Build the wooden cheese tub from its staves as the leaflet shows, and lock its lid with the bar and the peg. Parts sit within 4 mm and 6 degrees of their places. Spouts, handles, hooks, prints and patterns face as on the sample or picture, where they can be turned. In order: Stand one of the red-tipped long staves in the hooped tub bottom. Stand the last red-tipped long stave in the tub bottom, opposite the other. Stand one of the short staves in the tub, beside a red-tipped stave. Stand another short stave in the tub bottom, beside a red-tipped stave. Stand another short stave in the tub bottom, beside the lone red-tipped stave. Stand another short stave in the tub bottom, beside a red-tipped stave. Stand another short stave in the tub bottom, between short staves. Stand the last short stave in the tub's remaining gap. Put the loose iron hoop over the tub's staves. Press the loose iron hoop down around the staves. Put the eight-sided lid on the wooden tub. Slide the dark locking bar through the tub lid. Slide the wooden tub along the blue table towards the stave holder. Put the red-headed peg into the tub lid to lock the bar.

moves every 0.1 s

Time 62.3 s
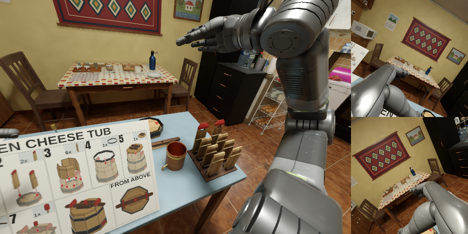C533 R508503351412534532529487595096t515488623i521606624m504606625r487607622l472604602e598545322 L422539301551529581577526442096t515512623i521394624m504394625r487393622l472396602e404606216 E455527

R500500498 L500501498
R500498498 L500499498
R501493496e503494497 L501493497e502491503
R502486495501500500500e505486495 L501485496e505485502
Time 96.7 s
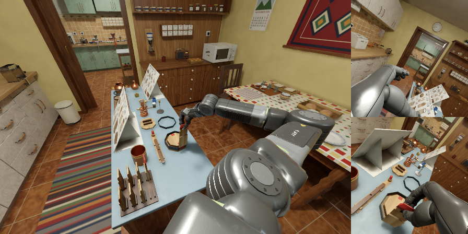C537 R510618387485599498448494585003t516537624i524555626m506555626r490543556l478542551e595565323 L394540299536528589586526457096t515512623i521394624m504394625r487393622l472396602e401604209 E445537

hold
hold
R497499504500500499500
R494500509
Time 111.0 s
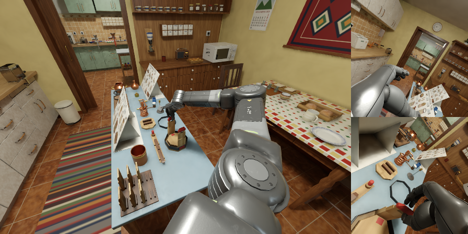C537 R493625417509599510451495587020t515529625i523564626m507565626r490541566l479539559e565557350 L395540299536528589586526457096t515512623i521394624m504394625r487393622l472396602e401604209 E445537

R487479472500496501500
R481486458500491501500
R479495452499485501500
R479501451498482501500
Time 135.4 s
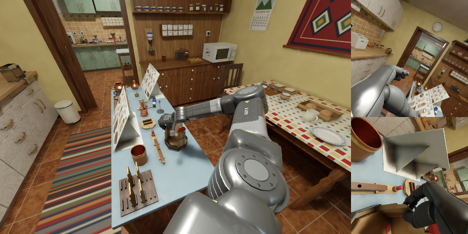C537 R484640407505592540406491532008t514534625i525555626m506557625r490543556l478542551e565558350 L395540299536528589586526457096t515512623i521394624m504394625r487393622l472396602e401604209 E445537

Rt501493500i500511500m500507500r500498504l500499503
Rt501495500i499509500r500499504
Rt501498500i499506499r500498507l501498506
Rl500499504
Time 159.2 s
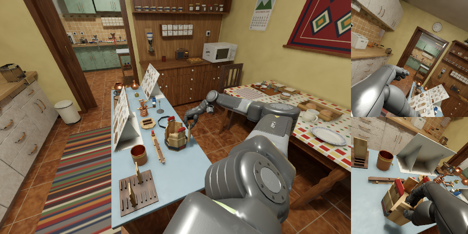C537 R521630399491599488404495526003t515539625i524557625m506557626r490542556l478542551e584566336 L394540299536528589586526457096t515512623i521394624m504394625r487393622l472396602e401604210 E445537

R491499500499499500500
R486499501
R485500502499499501500
R489502501
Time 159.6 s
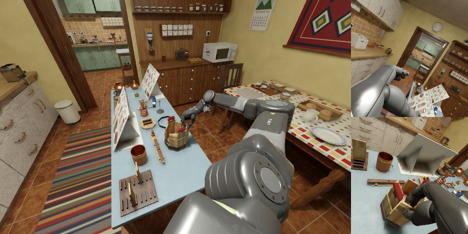C537 R516630400491599486403494525003t515539625i524557625m506557626r490542556l478542551e581564339 L394540299536528589586526457096t515512623i521394624m504394625r487393622l472396602e401604210 E445537

R494503500e494492507
R499505499t501514495i499492497m500493497r500501499
R500507499
R500509499
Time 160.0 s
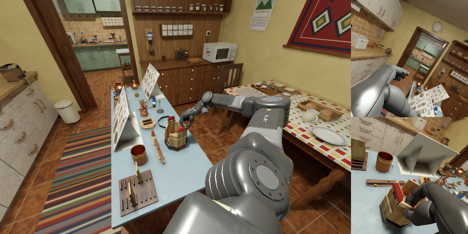C537 R515633400490599486403494524003t515538625i524557625m507557626r490543556l478542551e579562340 L394540299536528589586526457096t515512623i521394624m504394625r487393622l472396602e401604210 E445537

R500511498
R500512498
R500513499
R500510499
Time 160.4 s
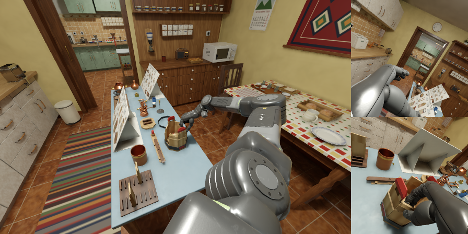C537 R515637400491599486403494524003t515538625i524557625m507557626r490543556l478542551e577561342 L394540299536528589586526457096t515512623i521394624m504394625r487393622l472396602e401604210 E445537

hold
hold
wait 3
R499498498
hold
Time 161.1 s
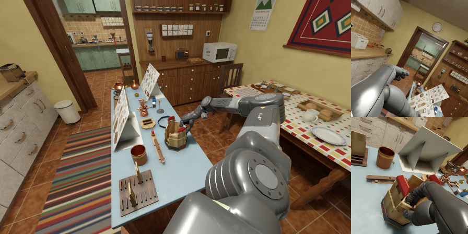C537 R515640400490599486403494524003t515538625i524557625m507557626r490543556l478542551e577561342 L394540299536528589586526457096t515512623i521394624m504394625r487393622l472396602e401604210 E445537

hold
hold
Rt501507498i499497499m499497499e499497502
Rt500501500i500499500m500499500
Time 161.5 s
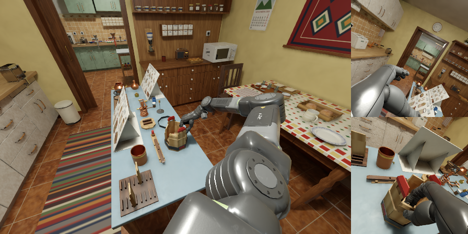C537 R515640400491599486403494524004t515538625i524557625m507557626r490543556l478542551e577561342 L394540299536528589586526457096t515512623i521394624m504394625r487393622l472396602e401604210 E445537

Rt500499500i500501500m500501500
Rt500499500i500502500m500502500
Rt500498500i500503500m500503500
Rt500498500i500503500m500503500
Rt500492500i500507500m500506500r500500503l501498502
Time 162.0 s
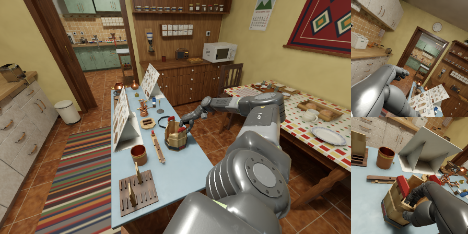C537 R515640400490599486403494524010t514535625i524560625m507560626r490543556l478542551e577560343 L394540299536528589586526457096t515512623i521394624m504394625r487393622l472396602e401604210 E445537

Rt500494499i500504500m500505499r500499504l501498503
Ri499503500m499503499r500498507l501498506
hold
Rr500500504
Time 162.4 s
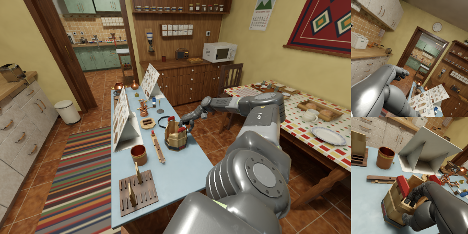C537 R515640400490599486403494524020t514530624i524564625m506564625r490541563l479539557e577560343 L394540299536528589586526457096t515512623i521394624m504394625r487393622l472396602e401604210 E445537

Rr500500502l500500502
Rr500500502l500500502
hold
R500493498r500500502
R500483498r500499501
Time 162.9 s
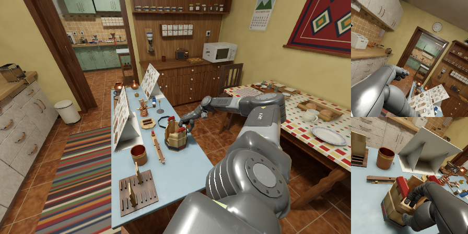C537 R515638400490599486403494524020t515529624i523564625m506564625r490541566l479539559e577560342 L394540299536528589586526457096t515512623i521394624m504394625r487393622l472396602e401604209 E445537

R498471497501499500500
R496458496501498499500
R490455489503496499500
R480459479505493499500
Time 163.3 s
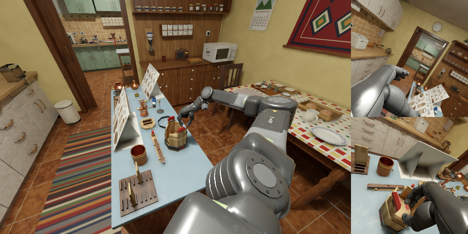C537 R512622397492599489402494520020t515529624i523564625m506564625r490540566l479539559e582561338 L394540299536528589586526457096t515512623i521394624m504394625r487393622l472396602e401604210 E445537

R472471470506490499500
R465484464507489499500
R463496462507490499500
R462504462507490499500
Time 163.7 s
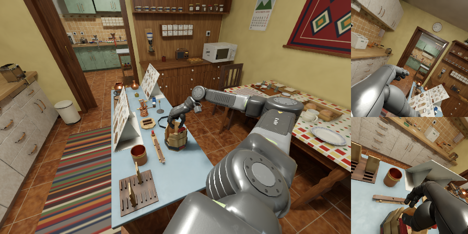C537 R498617383495600498400495505020t515529624i523564625m506564625r490540566l479539559e584561336 L394540299536528589586526457096t515512623i521394624m504394625r487393622l472396602e401604210 E445537

R462507462507490500500
R463508461507490501500
R463507461507489501500
R463507461507489501500
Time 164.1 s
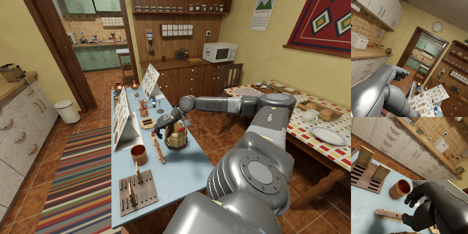C537 R483621368494599508401495489020t515529624i523564625m506564625r490540566l479539559e581559340 L395540299536528589586526457096t515512623i521394624m504394625r487393622l472396602e401604210 E445537

R463508461508490501500
R463508461507490502500
R463508460507490502500
R464508462507490502500
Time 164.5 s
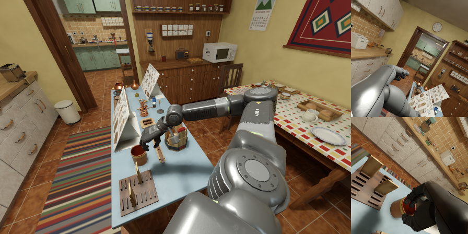C537 R470624355490598516403494476020t515529624i523564625m506564625r490540566l479539559e571558347 L395540299536528589586526457096t515512623i521394624m504394625r487393622l472396602e401604210 E445537

R464508462507490502500
R466509464506491502500
R471510469504494502500e465498516
R479510477502497501500
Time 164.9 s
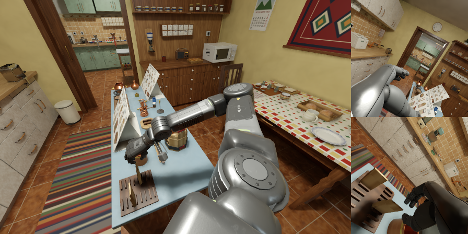C537 R455629339486596523407495464020t515529624i523564625m506564625r490540566l479539559e557557354 L395540299536528589586526457096t515512623i521394624m504394625r487393622l472396602e402604210 E445537

R488507487501499501500
R496503494
hold
hold
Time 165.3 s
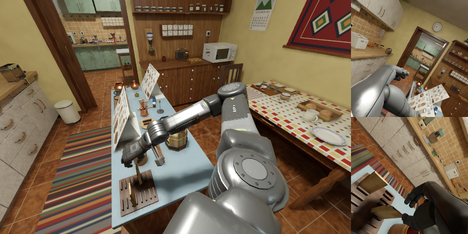C537 R453630337485596523407494463020t515529624i523564625m506564625r490540566l479539559e552557355 L395540299536528589586526457096t515512623i521394624m504394625r487393622l472396602e402604210 E445537

R500499499
R500500499
R500505499501499500500
R501512499t500502500i500497500m500498500
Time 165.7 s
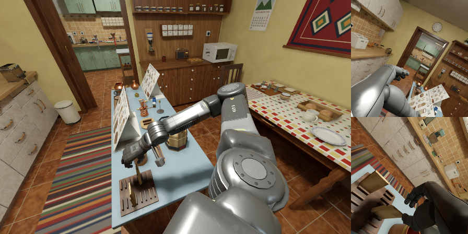C537 R453632337485596524407494463020t515529624i523564625m506564625r490540566l479539559e552558356 L395540299536528589586526457096t515512623i521394624m504394625r487393622l472396602e402604210 E445537

R502517498t500505500i500495500m500496500
R503518498500499500500i500495500m500496500
R502517498t500504500i500495500m500496500
R501514499501499499500t500504500i500495500m500496500
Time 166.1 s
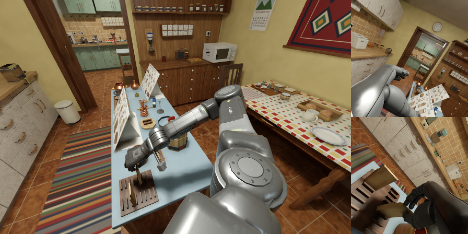C537 R454639337485596523408494462011t515534624i524559626m506560625r490540566l479539559e550560356 L395540299536528589586526457096t515512623i521394624m504394625r487393622l472396602e402604210 E445537

R501507498t500504500i500495500m500496500
R501501498500500500500t500504500i500494500m500495500
R501499499t500499500i500499499m500495500
Rt501503499i500497499m500499500
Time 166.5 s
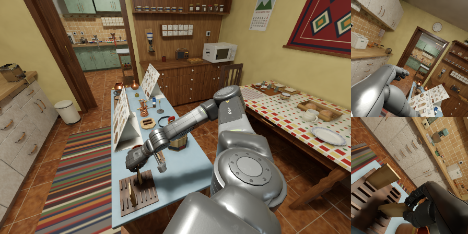C537 R454641337485596524408495461006t514535625i524555626m506556626r490540566l479539559e550561356 L395540299536528589586526457096t515512623i521394624m504394625r487393622l472396602e402604210 E445537

Rt502509497i499496498m500499498r500501499l500500499
Rt502515495i499494498m500498497r500500497l500500497
Rt502515495m500495497l501500497
R499499499t501513496i498493498r500500497
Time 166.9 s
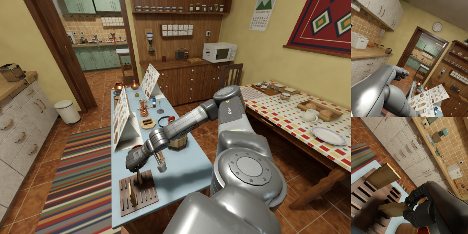C537 R454641337485596523408495462004t515537624i524555626m507556625r490540563l479539557e550561356 L395540299536528589586526457096t515512623i521394624m504394625r487393622l472396602e402604210 E445537

Ri498493497r500500497l501501498
Rm499495498l500500498
Rt502512496r500500497l500500498
Rr500500497l500500498
hold
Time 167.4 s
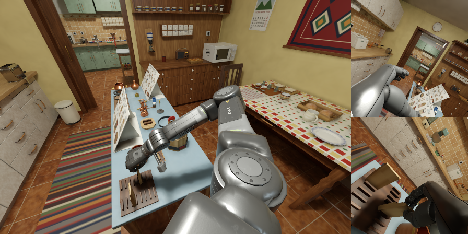C537 R454641337485596523408495462004t515537624i524555625m506556625r490540560l479540554e550561356 L395540299536528589586526457096t515512623i521394624m504394625r487393622l472396602e402604210 E445537

R500493499r500501498l500501498
R500483499
R500470499
R500458498r499501499l500501499
